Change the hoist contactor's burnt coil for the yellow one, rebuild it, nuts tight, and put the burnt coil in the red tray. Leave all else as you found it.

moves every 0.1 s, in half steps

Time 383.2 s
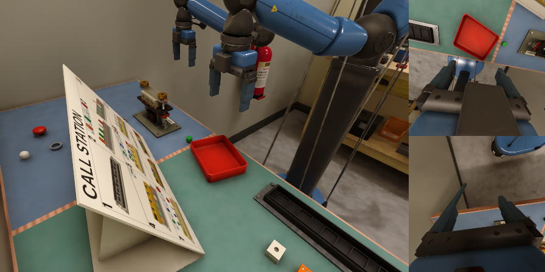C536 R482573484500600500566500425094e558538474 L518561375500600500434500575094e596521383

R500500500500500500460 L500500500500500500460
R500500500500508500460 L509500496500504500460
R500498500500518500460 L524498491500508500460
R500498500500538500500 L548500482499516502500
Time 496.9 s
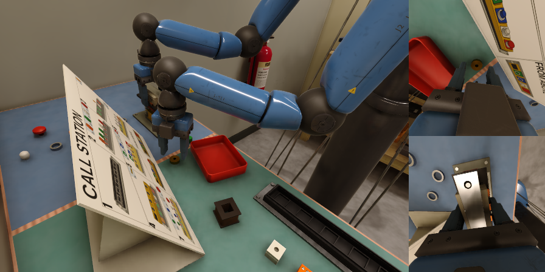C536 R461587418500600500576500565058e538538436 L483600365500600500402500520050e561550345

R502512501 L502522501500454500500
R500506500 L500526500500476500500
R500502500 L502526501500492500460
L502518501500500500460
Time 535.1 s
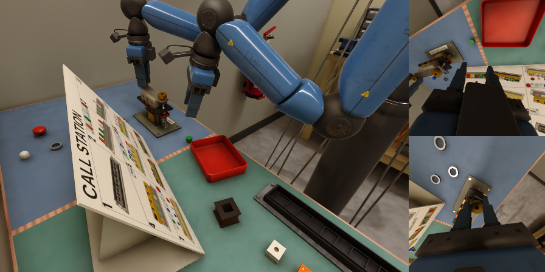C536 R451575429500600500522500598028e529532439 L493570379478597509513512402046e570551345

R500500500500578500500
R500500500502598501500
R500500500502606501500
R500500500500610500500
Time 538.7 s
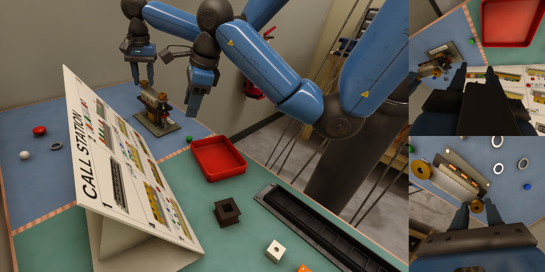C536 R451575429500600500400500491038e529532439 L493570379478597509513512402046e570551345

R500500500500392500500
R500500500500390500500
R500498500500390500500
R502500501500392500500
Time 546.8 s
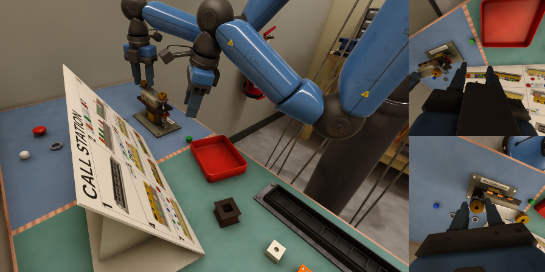C536 R451576428500600500597500475039e529532440 L493570379478597509513512402046e570551345

R502498501502392501500
R500498500500390500500
R500500500500390500500
R500500500500390500500
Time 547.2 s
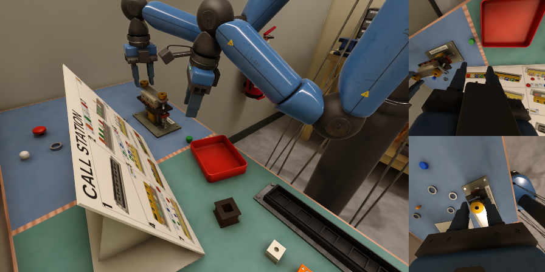C536 R451576429500600500584500555039e529532440 L493570379478597509513512402046e570551345

R500500500500392500500
R500500500500396500462
R500500500500414500500
R500498500500440500500
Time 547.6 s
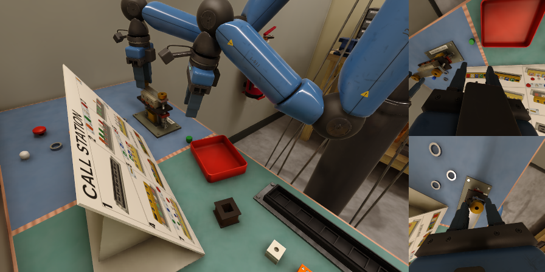C536 R451576429500600500523500597039e529532440 L493570379478597509513512402046e570551345

R500498500500468500500
hold
hold
hold
hold
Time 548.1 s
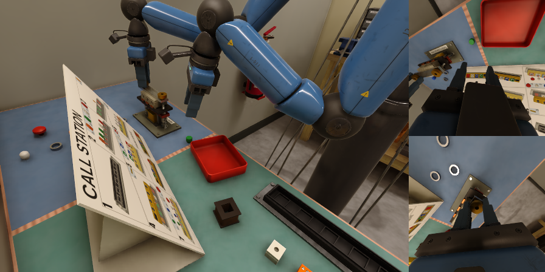C536 R451576429500600500509500600028e529532440 L493570379478597509513512402046e570551345

R502500501500524500500
R502500501500552500500
R500500500500578500500
R500500500500598500500
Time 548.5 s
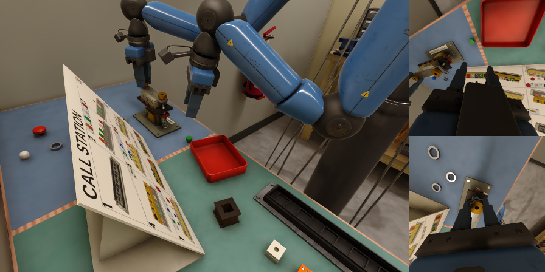C536 R451576429500600500544500590028e529532440 L493570379478597509513512402046e570551345

R500500500500606500500
R500500500500608500500
R500500500500610500500
R500500500500610500500
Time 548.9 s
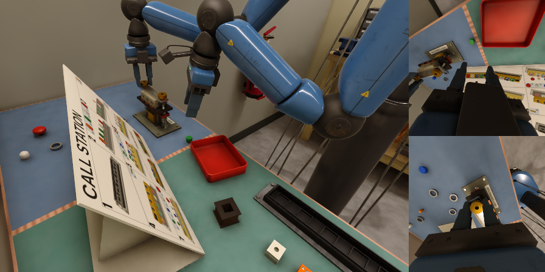C536 R451576429500600500596500529028e529532440 L493570379478597509513512402046e570551345

R500500500500610500500
R500500500500610500500
R500500500500608500500
R500500500500608500500
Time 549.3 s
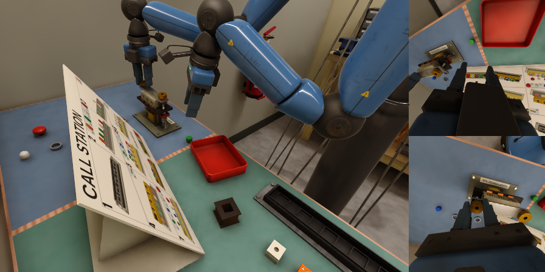C536 R451576429500600500586500449028e529532440 L493570379478597509513512402046e570551345

R500500500500610500500
R500500500500610500500
R500500500500608500500
R500500500500610500500
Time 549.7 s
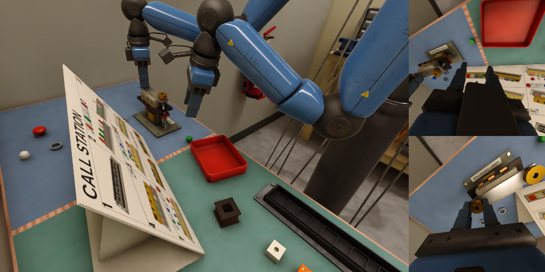C536 R451576429500600500521500402028e529532440 L493570379478597509513512402046e570551345

R500500500500610500500
R500500500500610500500
R500500500500610500500
R500500500500608500500
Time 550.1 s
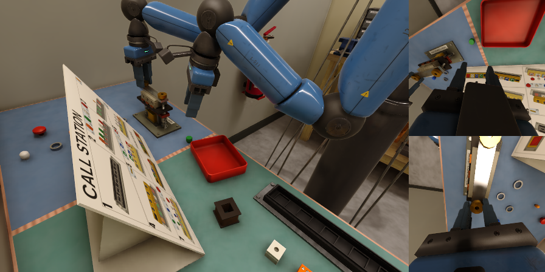C536 R451576429500600500441500419028e529532439 L493570379478597509513512402046e570551345

R500500500500608500500
R500500500500610500500
R500500500500610500500
R500500500500610500500
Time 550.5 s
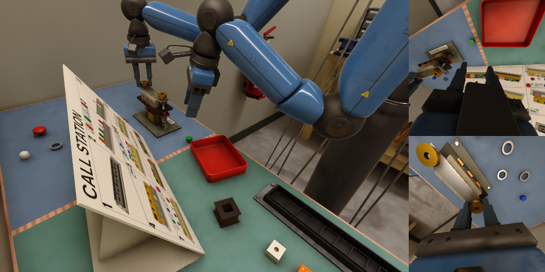C536 R451576429500600500401500488028e529532439 L493570379478597509513512402046e570551345

R500500500500608500500
R500500500500608500500
R502500501500610500500
R502500501500606500510
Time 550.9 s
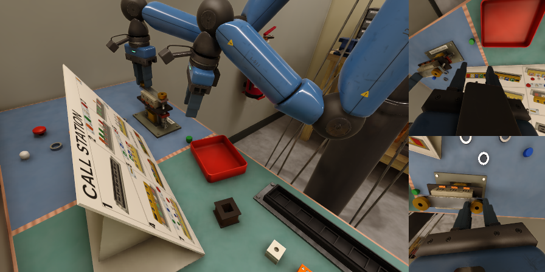C536 R451576429500600500424500565028e529532439 L493570379478597509513512402046e570551345

R502500501500586500500
R502500501500556500500
R500500500500510500500
R500500500500466500500
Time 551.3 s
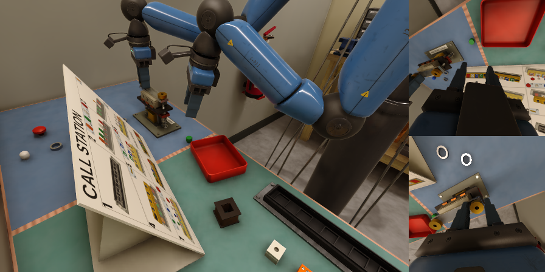C536 R451576429500600500456500590039e529532440 L493570379478597509513512402046e570551345

R500498500500428500500
R500498500500404500500
R500498500500396500500
R500500500500394500500
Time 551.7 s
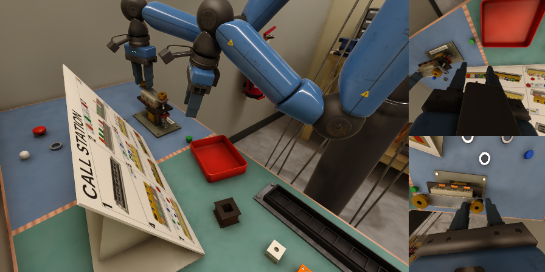C536 R451576429500600500411500545038e529532440 L493570379478597509513512402046e570551345

R501500498500394500500
R503500499500394500500
R502498501500394500500
R500498500500394500500
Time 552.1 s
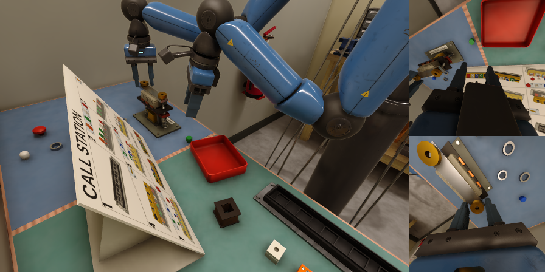C536 R451576429500600500406500467038e529532439 L493570379478597509513512402046e570551345

R500500500500394500500
R500500500500392500500
R500500500500394500500
R500498500500394500500
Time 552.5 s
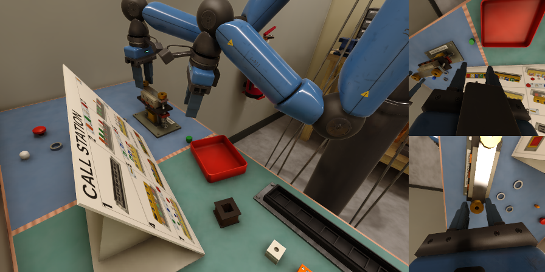C536 R451576429500600500459500409038e529532440 L493570379478597509513512402046e570551345

R500498500500394500500
R500500500500394500500
R500500500500394500500
R500500500500394500500
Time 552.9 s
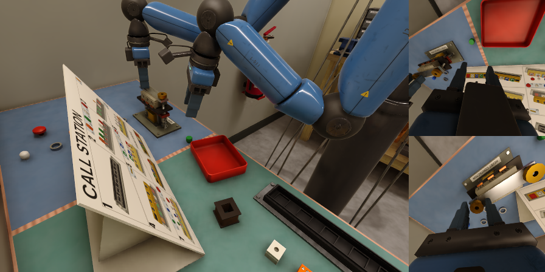C536 R451576429500600500538500407038e529532440 L493570379478597509513512402046e570551345

R502498501500394500500
R502498501502398501462
R500500500502422501500
R501500498500452500500
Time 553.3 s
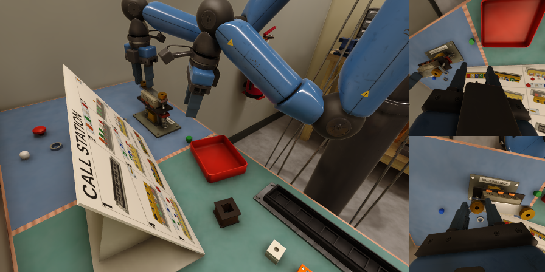C536 R451576429499600500590501455038e529532440 L493570379478597509513512402046e570551345

R500500500500476500500
R500500500
hold
hold
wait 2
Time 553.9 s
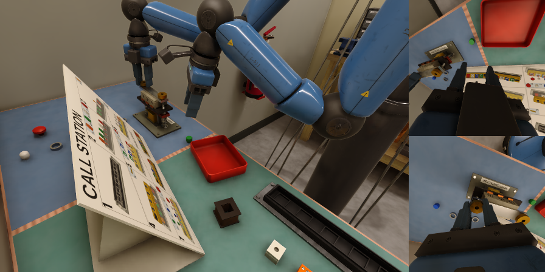C536 R451576429499600500594500465028e529532440 L493570379478597509513512402046e570551345

R500500500500522500500 L500500500503486499505
R500500500500548500500 L500500500507468497500
R500500500500574500500 L500500500513442494500
R500500500500594500500 L500500500518420492500
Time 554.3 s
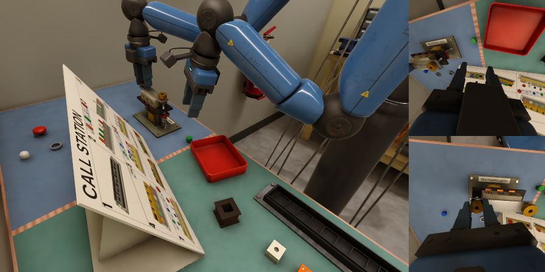C536 R451576429499600500577500436028e529532439 L493571379478597509537517409051e570551345

R500500500500604500500 L500500500521406492500
R500500500500606500500 L500498500522398490500
R500500500500606500500 L500498500522396490500
R500500500500606500500 L500500500524398491500
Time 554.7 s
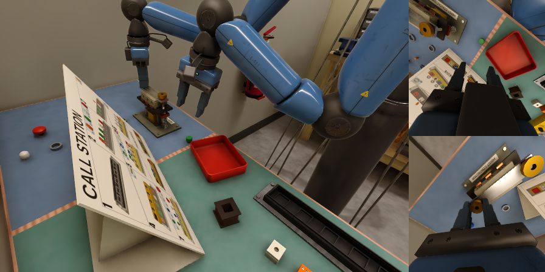C536 R451576429500600500508500400028e529532439 L493570379478597509590523462051e570551345

R500500500500606500500 L500500500524398491500
R500500500500608500500 L501500498522396490500
R500500500500608500500 L500500500522396490500
R500500500499606502500 L500500500524396491500
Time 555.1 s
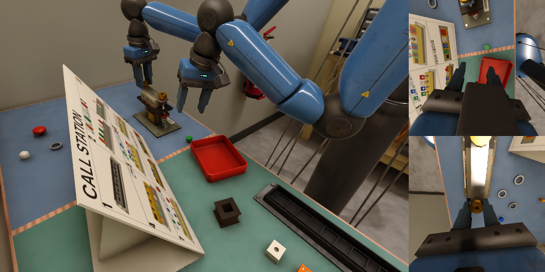C536 R451576429500600500433500426028e529532439 L493571379478597509590516541051e570551345

R500500500499606502500 L500498500524398491500
R500500500499606502500 L502498501522398490500
R500500500499604502500 L502500501523396488500
R500500500499600502500 L500500500524396491500
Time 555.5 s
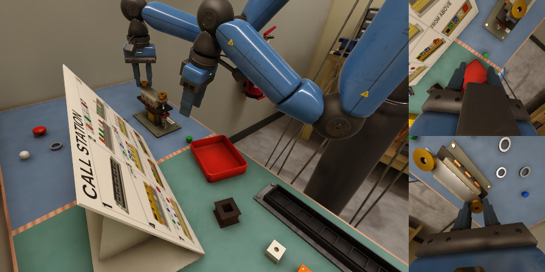C536 R451576429500600500400500496028e529532439 L493571379479597509534499594051e570551345

R500500500499588502500 L500500500524398491500
R500500500500576500500 L500500500524398491500
R500500500500568500500 L501500498522396490500
R500500500500560500500 L501500498522396490500
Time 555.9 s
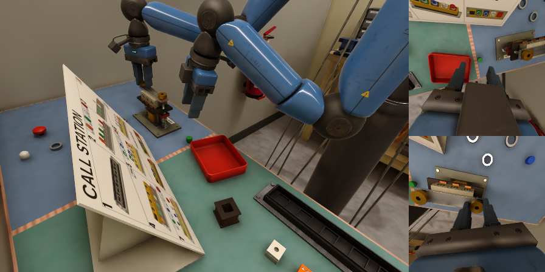C536 R451576429500600500414500552029e529532440 L493571379478597509458482589051e571551345

R500500500500542500500 L500498500524396491500
R502500501500526500500 L500498500524396491500
L500500500524398491500
L500500500524400491500
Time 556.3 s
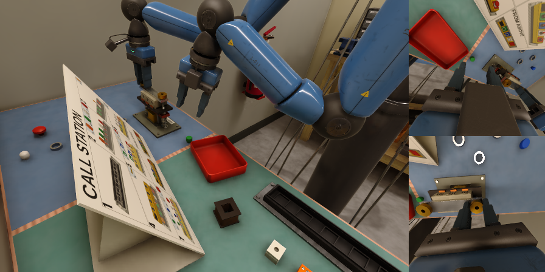C536 R451576429500600500427500568029e529532440 L493571379478597509407476529051e571551345

L502500501521406492500
L502498501518420492500
L500498500512446495500
L500500500507472497500
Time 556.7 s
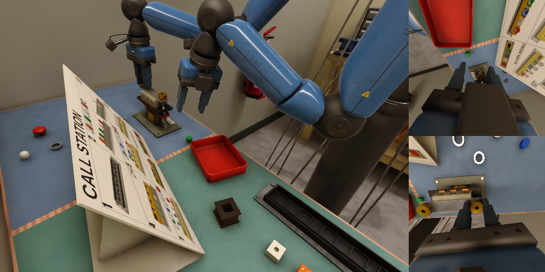C536 R451576429500600500427500568029e529532440 L493570378478597509407482470051e571551345

hold
L500500500500498500500
hold
hold
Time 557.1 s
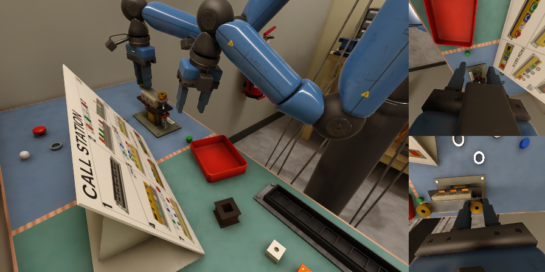C536 R451576429500600500427500568029e529532440 L493571379478597509408483465051e571551345

R500500500502516501500
R500500500500528500500
R500500500500532500500
R500500500500528500500
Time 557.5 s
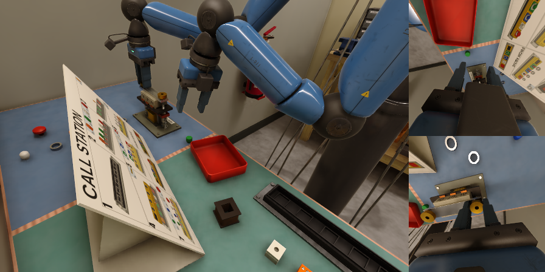C536 R451576429500600500440500580029e529532440 L493571379478597509408483465051e571551345

R500500500500518500500
hold
hold
R500498500500514500500
